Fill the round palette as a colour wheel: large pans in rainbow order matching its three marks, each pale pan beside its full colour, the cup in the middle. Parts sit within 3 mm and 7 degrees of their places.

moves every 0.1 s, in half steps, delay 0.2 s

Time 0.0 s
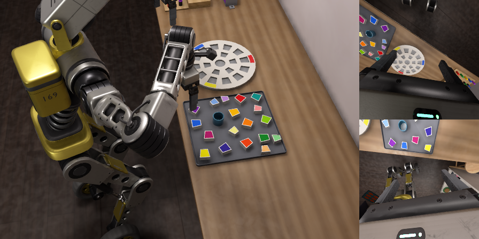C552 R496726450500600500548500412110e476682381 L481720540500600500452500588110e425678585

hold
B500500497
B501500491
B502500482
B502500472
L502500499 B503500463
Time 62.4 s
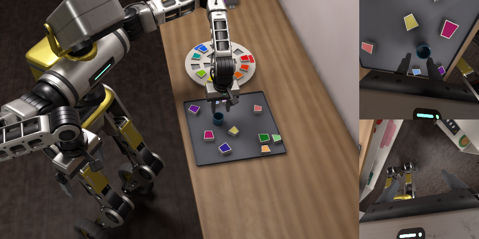C552 R434726381500600500448500414110e365682364 L529783475500600501402500480041e523704539

L506504398500468500500
L506504424500476500500
L503504450497484500500
L502502476497492500500
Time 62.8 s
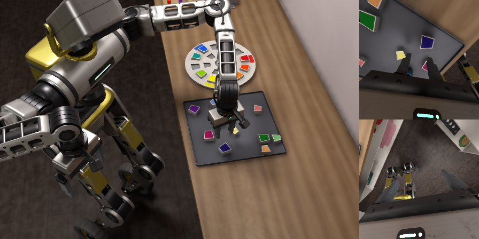C552 R434726381500600500448500414110e365682364 L531783451500600501411500455041e525706518

hold
hold
hold
hold
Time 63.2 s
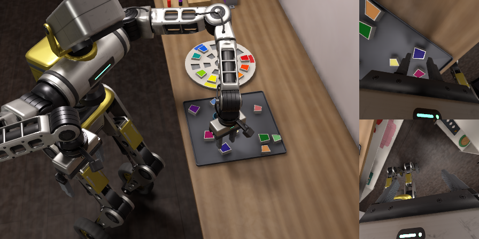C552 R434726381500600500448500414110e365682364 L531784446500600500413500450041e525707515

L500520500
L500536500
L500540500
L500532500
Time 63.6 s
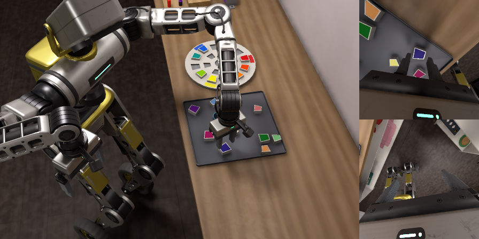C552 R434726381500600500448500414110e365682364 L531787447499600500413500451041e525709514

L500518500
Le499494496
hold
L499498498502500499489
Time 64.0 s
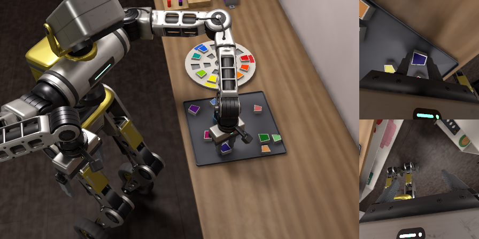C552 R434726381500600500448500414110e365682364 L531792446500600500413500450041e525710513

hold
hold
hold
hold
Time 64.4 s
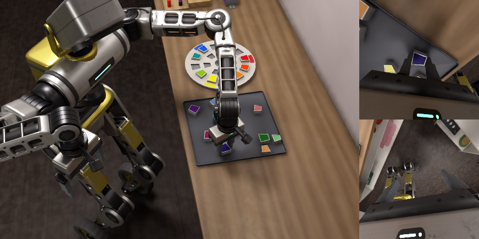C552 R434725381500600500448500414110e365682364 L531792446500600501413500450033e525710513

L500500500498500501496
hold
hold
L500500500
L500498500
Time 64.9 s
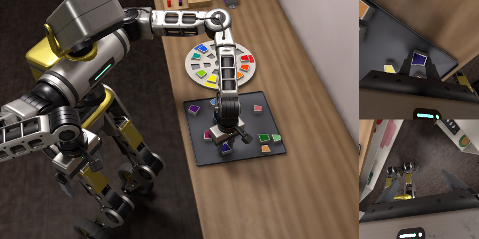C552 R434726381500600500448500414110e365682364 L531792446500600500413500450033e525710513

L500480500
L500458503
L500454520500494500500
L501460542500488500500
L500472570500482500500
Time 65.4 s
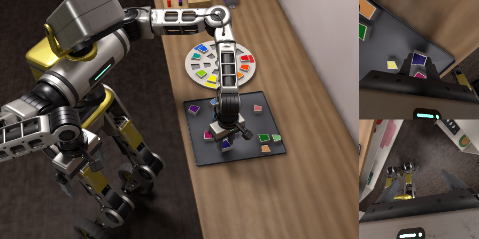C552 R434726381500600500448500414110e365682364 L531785448500600500414500449033e525706516

L499482596500476500500
L499490613500470500500
L498496624501466502500
L498500628503466500500
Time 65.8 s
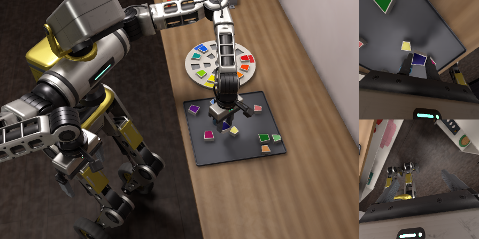C552 R434726381500600500448500414110e365682364 L531780468500600499425500434033e523704537

L498500628503466500500e447510619
L498502628501466502500e435518613
L498502628500468500500
L498500628502468499500
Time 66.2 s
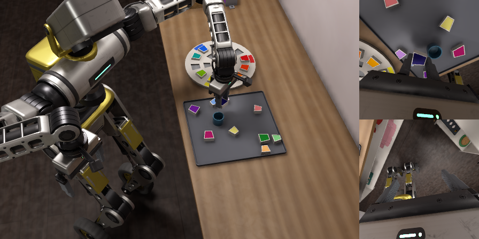C552 R434726381500600500448500414110e365682364 L530780496500600499445500417033e511707564

L499500630503466500500
L501500629503466500500
L501500629503466500500
L499500630500466500500e398550544
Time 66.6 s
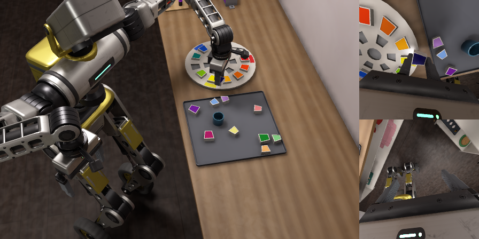C552 R434726381500600500448500414110e365682364 L530780525500600500468500405033e489717584

L501500632500466500500e402544533
L499502630503466500500e418532521
L499504630503466500500e432522513
L500508620503470500500e446516508
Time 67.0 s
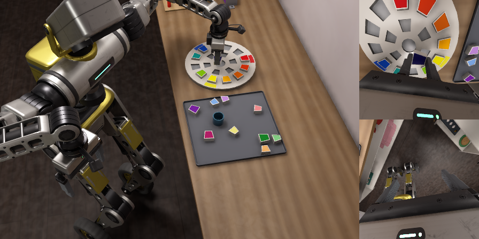C552 R434726381500600500448500414110e365682364 L530780553500600499493499400033e468726592

L500510607503474500500e462512503
L501510582502478499500
L501508554500486500500
L500504527500494500500
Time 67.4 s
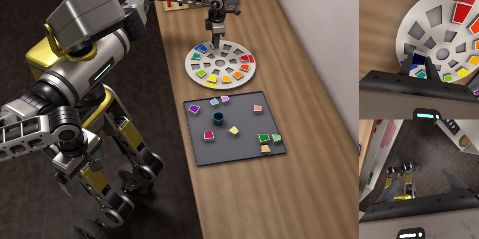C552 R434725381500600500448500414110e365682364 L529783576500600500514500401033e459729593

hold
hold
L502500499
L502504499
L500518500
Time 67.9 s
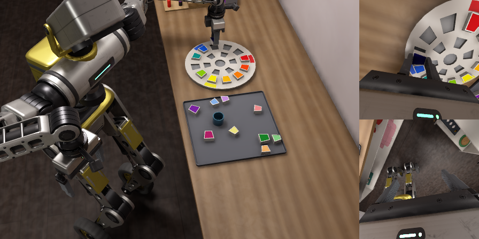C552 R434726381500600500448500414110e365682364 L529783580500600500517500401033e458729593

L500530500
L499530498
L500524500
L500516500e499508498
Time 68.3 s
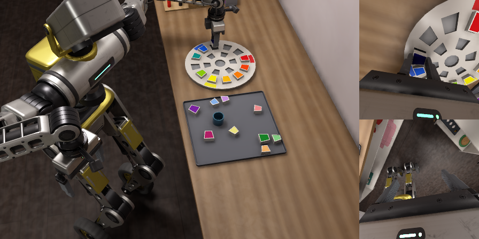C552 R434726381500600500448500414110e365682364 L529788580500600500517500401033e458729593

L500510500500500500510
L500504500500500500508
hold
hold
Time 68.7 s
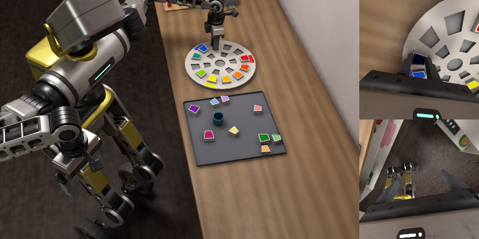C552 R434725381500600500448500414110e365682364 L529791580500600500517500401043e458730593

hold
hold
L500484500
L499468496500502500500
L494466479500514500500
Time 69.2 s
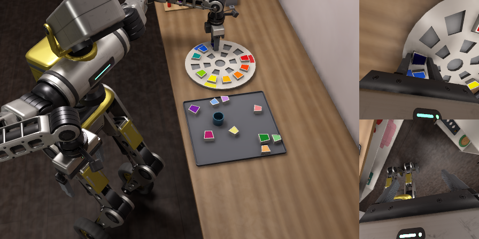C552 R434726381500600500448500414110e365682364 L529790580500600500517500401041e458730593

L489472461500530500500
L483480433500550500500e498498501
L476488408500566500500e507500500
L470494390500580500500e523492498
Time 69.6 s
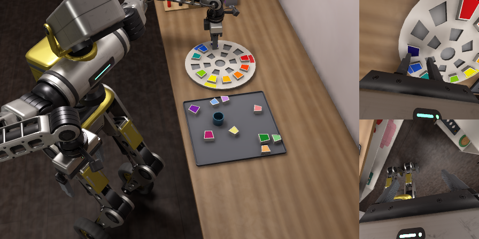C552 R434726381500600500448500414110e365682364 L527783571500600500494500400041e458728593

L468498379500588500500e536482498
L467500375500592500500e552484493
L466500373498592501500e570480487
L466500373498592501500e592468476
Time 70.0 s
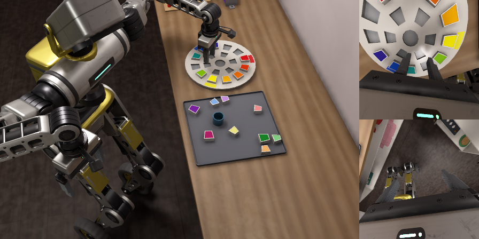C552 R434725381500600500448500414110e365682364 L520782545501600501434501425041e466726593

L466500373498592501500e608460464
L467502375498592501500
L467502375498590501500
L468504384498584501500e620450403
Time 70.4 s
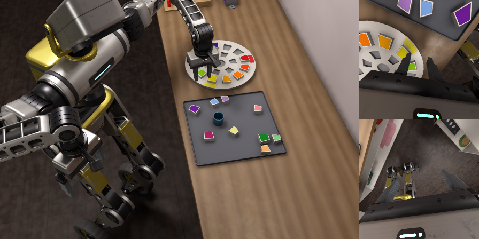C552 R434726381500600500448500414110e365682364 L512782517501600500401501486041e489717585

L474504397498574501500
L482504422499556498500
L487504445497538500500
L496502471498520501500
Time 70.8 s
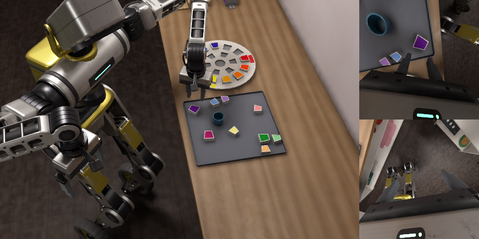C552 R434726381500600500448500414110e365682364 L506783495501600501409500541041e511708564

hold
hold
L500500500
L500504500
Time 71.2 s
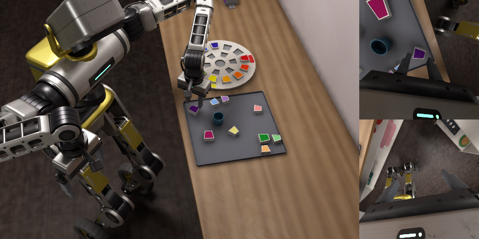C552 R434726381500600500448500414110e365682364 L505784492500600500413500549041e514707560

L500518500
L499534498
L499538498
L500530500
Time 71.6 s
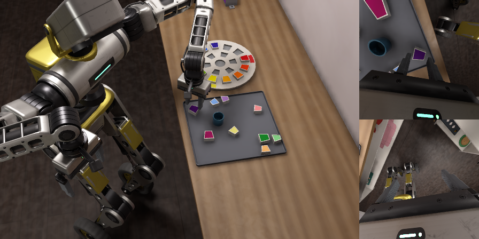C552 R434726381500600500448500414110e365682364 L505788491500600500413500549041e515709559

L500516500
hold
hold
L500500500500500500489
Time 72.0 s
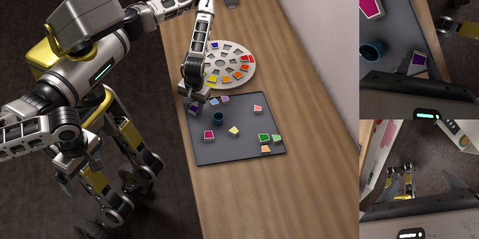C552 R434726381500600500448500414110e365682364 L505792491500600500412500548041e516710558

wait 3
L500500500500500500496
hold
hold
L500478500
L501458502500498500500
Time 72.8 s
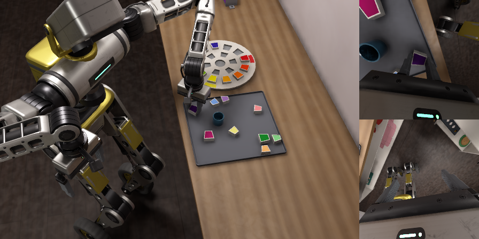C552 R434726381500600500448500414110e365682364 L505792491500600500412500548033e515710558

L506454515500490500500
L515462536500480500500
L524472559500468500500
L533484578500456500500
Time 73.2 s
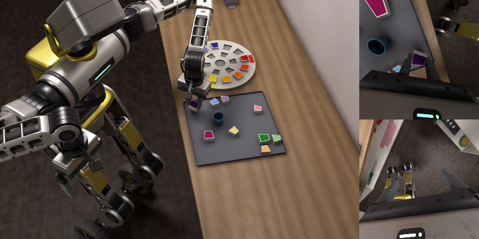C552 R434726381500600500448500414110e365682364 L506784494500600500410500544033e511709565

L542492593500446500500
L546498603502442499500
L547500607502440499500
L546500608502440499500e414542542
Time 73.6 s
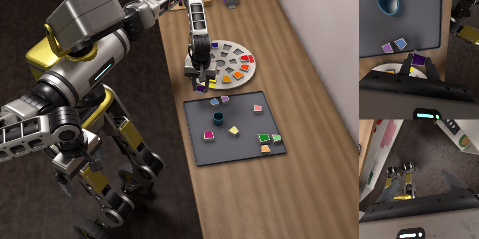C552 R434726381500600500448500414110e365682364 L514780512500600499400500509033e492716583

L546500608500440500500
L546500605500438500500
L547500607503438500500
L547500607503440500500e470514507
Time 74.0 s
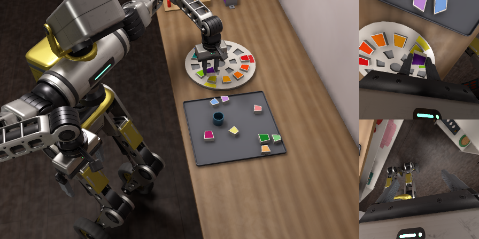C552 R434725381500600500448500414110e365682364 L524780536500600499407500463033e474723591

L547502607502440499500e478514504
L548504604502440499500e493508500
L544508597502444499500e506502498
L539510586502452499500e510500497
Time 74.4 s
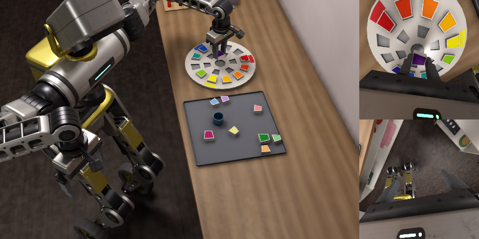C552 R434725381500600500448500414110e365682364 L534781560500600499434500425033e469726592

L531510565502464499500
L522508543502474499500
L513504520
L505502506
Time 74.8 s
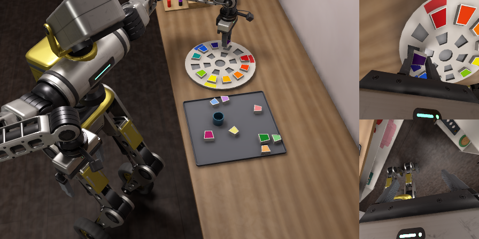C552 R434725381500600500448500414110e365682364 L542783577500600500462500407033e471725591

hold
L500500500500500500500
L500502497
L499516498
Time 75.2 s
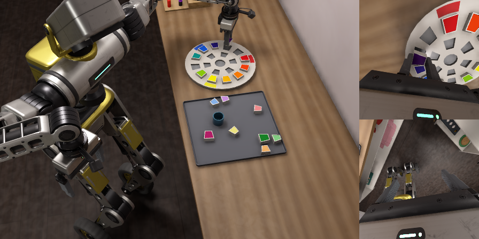C552 R434726381500600500448500414110e365682364 L543783579500600500465500406033e471725591

L499530498
L500530500
L500524500
L500516500
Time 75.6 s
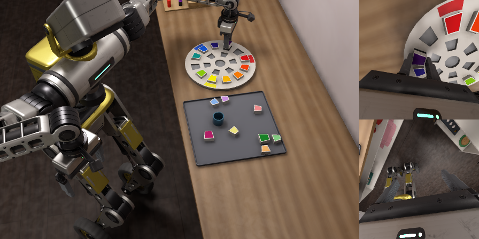C552 R434726381500600500448500414110e365682364 L543788578500600500465500406033e472725591

L500510500500498500510
L500504500500498500508
hold
hold
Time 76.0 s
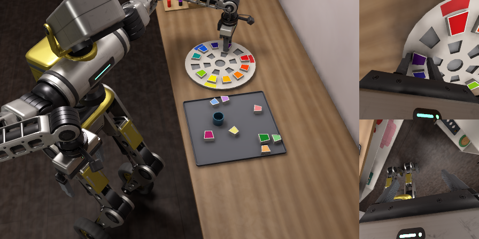C552 R434726381500600500448500414110e365682364 L543791578500600500466500406042e472725591

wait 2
L500484500e497510500
L499468496
L494466479500498500500
L490472460500496500500
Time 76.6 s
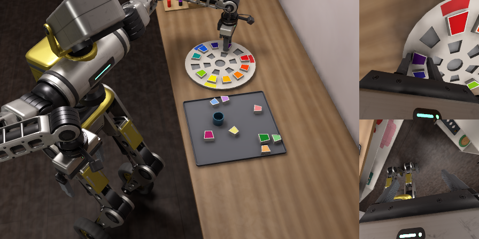C552 R434726381500600500448500414110e365682364 L543789578500600500466500406041e472726591

L487480432500494500500
L481488407500492500500
L476494388500490500500e521494494
L475498376500488500500e540490487
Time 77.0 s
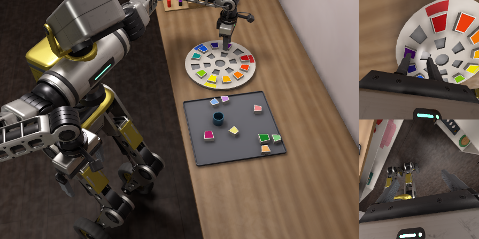C552 R434725381500600500448500414110e365682364 L540783567501600500470501405041e472724591

L476498374498488501500e552478483
L473500373498488501500e564472475
L473500373500488500500e577462466
L474500375498488501500
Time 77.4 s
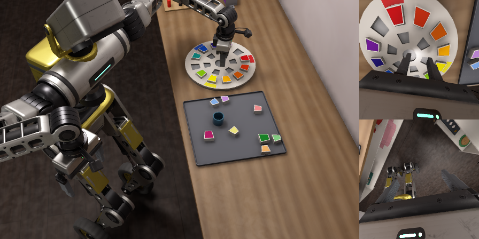C552 R434726381500600500448500414110e365682364 L535782540501600501478501403041e484720587

L473500373498488501500
L475500372498488501500
L475500372498488501500
L475500372497486500500
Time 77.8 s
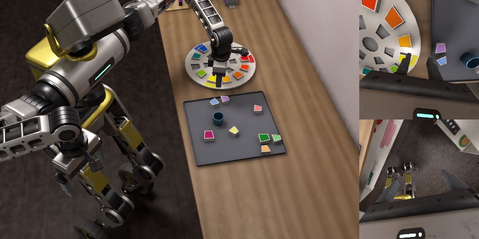C552 R434725381500600500448500414110e365682364 L528782511500600501486501401041e504710573

L475500372497486500500
L476500374498488501500e561478377
L477502382500490500500
L479504398499490498500
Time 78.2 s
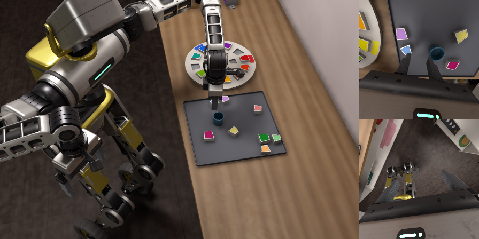C552 R434725381500600500448500414110e365682364 L522783483500600501496501400041e520705548

L484504422497492500500
L491504447
L495504474498498501500
hold
